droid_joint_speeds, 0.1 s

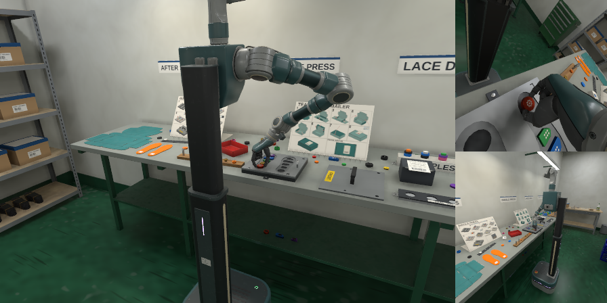R joints 64 49 -118 111 94 -35 -72, 273 -77 39, 1 -1 -100, -50 86 -1, 18, tips 15 25 124, 16 71 125, 6 45 63, -10 42 56, -22 41 51. Torso joints 883. Base. Camera -922 -566 603, 81 46 -35, 48 -88 -4

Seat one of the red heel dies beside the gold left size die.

[0.22, 0.20, 0.02, 0.26, -0.01, -0.06, 0.24, 0.77, -0.001, -0.011, -0.002, -0.005, 0.016, -0.001, 0.000, 0.000, 0.000, 0.000, 0.000, 0.000, 0.000, 0.000, 0.000, -0.002, 0.000, 0.000, 0.00]
